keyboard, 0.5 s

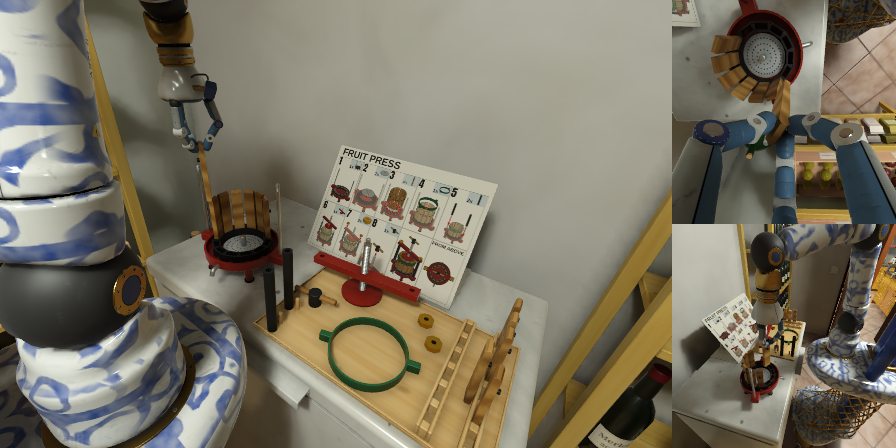R -278 198 643, 5 100 2, -93 5 -37, 8, tips 0 -16 146, 9 6 145, -8 6 144. Base. Camera 514, 3 50 87, 100 -5 0

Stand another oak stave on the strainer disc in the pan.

> d1 f84 s1 i1 x8 thumb 0 2 -1 index -3 -2 -2 middle 2 -3 -2
